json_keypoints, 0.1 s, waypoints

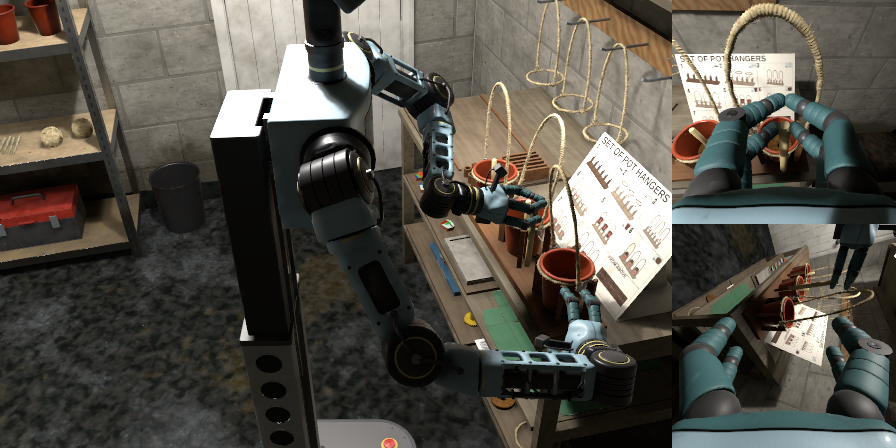R 475 -178 1012, -3 92 -38, 18 38 91, 100, tips 19 -58 131, 19 58 131, -19 58 131, -19 -58 131. L 465 112 1067, 95 16 -27, 17 -99 1, 0, tips 18 8 130, 19 -6 130, -19 -11 131, -19 12 131. Base. Camera 148 -1108 1931, -7 81 -59, 100 4 -7
{"right": {"points": [478.2, -288.5, 1058.1, 464.2, -200.6, 957.8, 485.3, -154.9, 1066.5], "thumb": [18.7, -58.2, 130.9], "index": [18.6, 57.7, 131.1], "middle": [-18.6, 58.3, 131.0], "ring": [-18.6, -58.4, 131.1]}, "left": {"points": [351.3, 92.6, 1100.1, 466.7, 102.0, 1067.2, 463.3, 121.7, 1067.1], "thumb": [18.4, 7.6, 130.2], "index": [18.6, -5.6, 130.3], "middle": [-18.6, -11.3, 131.0], "ring": [-18.6, 12.4, 131.4]}, "base": [0.0, 0.0, 0.000]}

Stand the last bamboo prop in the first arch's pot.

{"right": {"points": [478.7, -289.8, 1057.4, 464.7, -201.7, 957.2, 485.9, -156.1, 1066.2], "thumb": [18.7, -58.4, 130.9], "index": [18.6, 58.0, 131.0], "middle": [-18.6, 57.6, 130.9], "ring": [-18.6, -57.6, 131.0]}, "left": {"points": [366.0, 98.2, 1100.2, 481.5, 107.6, 1067.2, 478.1, 127.3, 1067.1], "thumb": [18.4, 5.9, 129.5], "index": [18.6, -2.6, 128.8], "middle": [-18.6, -5.2, 128.9], "ring": [-18.6, 5.5, 128.6]}, "base": [0.0, 0.1, 0.000]}
